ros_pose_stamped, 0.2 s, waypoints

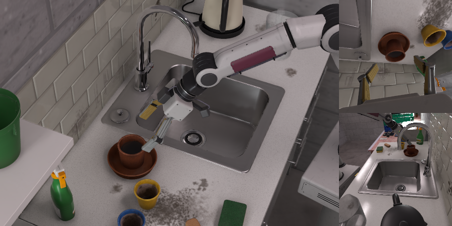R 556 444 1047, 45 37 -81, -63 77 0, 116. Camera -102 1331 2241, 38 -59 -71, -83 -56 2
pose: {position: {x: 0.5559, y: 0.4436, z: 1.0469}, orientation: {x: -0.321, y: 0.896, z: 0.104, w: 0.291}}
gripper: {position: 0.1163}

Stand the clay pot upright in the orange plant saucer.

pose: {position: {x: 0.5407, y: 0.4305, z: 1.0816}, orientation: {x: -0.321, y: 0.896, z: 0.104, w: 0.288}}
